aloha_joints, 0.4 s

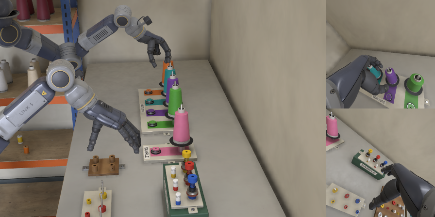R joints 74 65 -52 100 61 -92 7, 478 -406 1086, 0 0 -100, 100 -1 0, 96, tips 15 -12 123, 21 106 124, 4 106 125, -13 107 122, -28 104 102. L joints 35 62 -42 80 23 -88 58, 653 291 1074, 22 -25 -94, -77 -64 -1, 53, tips 15 -12 124, 23 -81 125, 6 -81 125, -10 -40 64, -21 -39 58. Torso joints 620. Base. Camera 530 -1515 1693, 6 91 -41, 100 -8 -1
[0.605, 1.074, -0.728, 1.395, 0.400, -1.537, 1.007, 0.56, 0.015, -0.012, 0.124, 0.023, -0.081, 0.125, 0.006, -0.081, 0.125, -0.010, -0.040, 0.064, -0.021, -0.039, 0.058, 1.298, 1.132, -0.908, 1.746, 1.057, -1.602, 0.122, 1.00, 0.015, -0.012, 0.123, 0.021, 0.106, 0.124, 0.004, 0.106, 0.125, -0.013, 0.107, 0.122, -0.028, 0.104, 0.102, 0.620, 0.000, 0.000, 0.000]

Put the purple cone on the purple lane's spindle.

[0.687, 1.057, -0.722, 1.611, 0.444, -1.704, 1.025, 0.56, 0.016, -0.012, 0.124, 0.023, -0.081, 0.125, 0.006, -0.081, 0.125, -0.010, -0.040, 0.066, -0.021, -0.039, 0.059, 1.296, 1.133, -0.909, 1.743, 1.056, -1.601, 0.122, 1.00, 0.015, -0.012, 0.123, 0.021, 0.106, 0.124, 0.004, 0.106, 0.125, -0.013, 0.107, 0.122, -0.028, 0.104, 0.102, 0.620, 0.000, 0.000, 0.000]
